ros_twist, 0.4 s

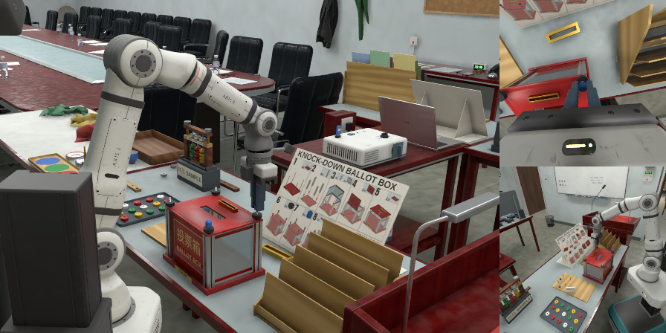R 331 -352 207, 0 0 -100, -85 -52 0, 15. Base. Camera -964 -350 755, 95 1 -32, 2 -100 2

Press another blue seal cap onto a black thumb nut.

twist: {linear: {x: 0.000, y: 0.000, z: -0.011}, angular: {x: 0.00, y: 0.00, z: 0.00}}
gripper: {position: 0.000}
cmd_vel: {linear: {x: 0.000, y: 0.000}, angular: {z: 0.000}}
